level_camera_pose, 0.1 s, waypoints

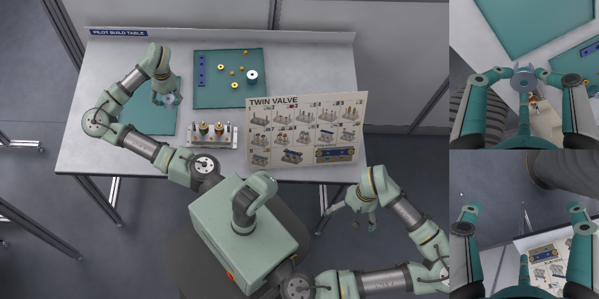R 379 1250 417, 0 100 0, -62 0 79, 142, tips 0 -82 147, 71 41 147, -71 41 147. L -231 1255 848, 0 100 0, -1 0 100, 41, tips 0 28 146, 25 -15 146, -25 -15 146. Base. Camera 1436, -2 89 45, 100 2 0
R595812354500600500438500579142t500500500i500500500m500500500 L442814462500600500499500600041t500500500i500500500m500500500 B500500500

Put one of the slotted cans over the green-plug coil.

L454814457501600500430501571027t500487495i483509493m516509493
